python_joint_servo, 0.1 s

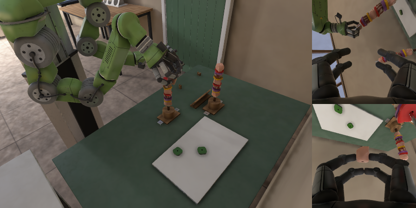R joints -24 -16 76 90 32 -137 -23, 533 -89 289, 70 -6 -71, 8 100 0, 22, tips 18 -21 131, 18 16 131, -18 7 128, -18 -7 128. L joints 37 -34 76 46 151 -127 -79, 463 189 214, 41 -87 28, 62 4 -79, 60, tips 18 38 139, 18 -38 138, -18 -38 138, -18 38 139. Torso joints 590. Base. Camera 649 -670 670, -26 72 -65, 96 28 -7
right.servo_j([-0.417, -0.282, 1.335, 1.563, 0.552, -2.400, -0.407])
right.gripper.move(0.022)
right.move_thumb(0.018, -0.021, 0.131)
right.move_index(0.018, 0.016, 0.131)
right.move_middle(-0.018, 0.007, 0.128)
right.move_ring(-0.018, -0.007, 0.128)
left.servo_j([0.641, -0.593, 1.318, 0.801, 2.638, -2.216, -1.386])
left.gripper.move(0.060)
left.move_thumb(0.018, 0.038, 0.139)
left.move_index(0.018, -0.038, 0.138)
left.move_middle(-0.018, -0.038, 0.138)
left.move_ring(-0.018, 0.038, 0.139)
torso.move(0.590)
base.move(0.000, 0.000, 0.000)

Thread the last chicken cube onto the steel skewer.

right.servo_j([-0.423, -0.290, 1.397, 1.548, 0.685, -2.430, -0.478])
right.gripper.move(0.007)
right.move_thumb(0.018, -0.017, 0.129)
right.move_index(0.018, 0.009, 0.128)
left.move_middle(-0.018, -0.038, 0.139)
